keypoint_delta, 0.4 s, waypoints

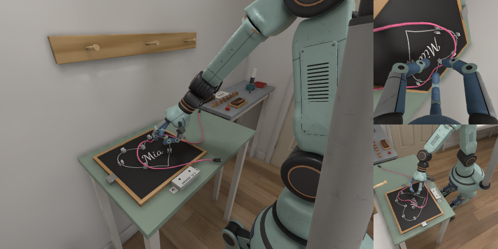R -84 387 567, -57 82 0, -76 -53 38, 30, tips 0 -23 147, 20 12 146, -20 11 147. Base. Camera 1271, 2 50 87, 100 -3 0

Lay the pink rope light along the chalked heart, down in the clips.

R450507508487492494497496496t500500500i500500500m500500500 B500500500
